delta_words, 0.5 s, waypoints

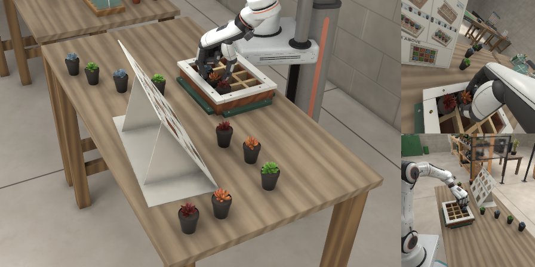R 57 832 1432, -1 100 0, -96 -1 29, 27, tips 21 33 176, 21 98 178, 9 63 94, -15 59 84, -31 58 76. Base. Camera 914, 1 60 80, 100 -1 0

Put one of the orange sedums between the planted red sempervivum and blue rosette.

R up 9 open 3t500497500i500503500m500500501r500500499l501500501 B500500500
